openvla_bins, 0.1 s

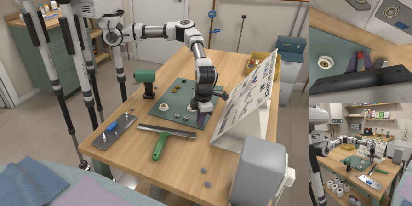R 196 79 918, 3 82 58, 13 57 -81, 18. Base. Camera 628, -3 -81 -58

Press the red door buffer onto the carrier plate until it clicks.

128 125 126 128 128 128 0 128 128 128
